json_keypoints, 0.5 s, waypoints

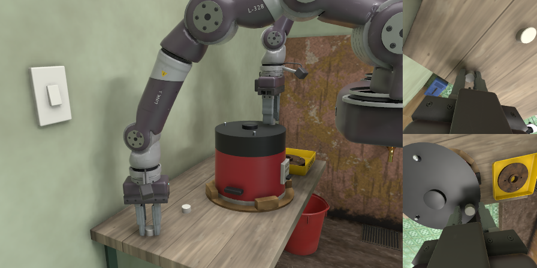R 343 -61 212, 0 0 -100, 0 -100 0, 42. L 495 325 15, 0 0 -100, -86 -52 0, 23. Base. Camera 58 804 402, 50 -83 -25, -86 -51 -3
{"right": {"points": [343.4, -60.9, 332.2, 342.8, -30.3, 212.1, 343.0, -92.3, 212.4]}, "left": {"points": [494.9, 325.0, 135.3, 476.7, 313.6, 15.3, 513.5, 335.8, 15.3]}, "base": [0.0, 0.0, 0.000]}

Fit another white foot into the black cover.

{"right": {"points": [348.4, -97.6, 383.1, 347.7, -57.0, 263.0, 348.0, -139.2, 263.3]}, "left": {"points": [490.0, 281.9, 221.2, 482.0, 276.0, 101.2, 498.7, 287.1, 101.2]}, "base": [-0.2, 0.1, 0.000]}
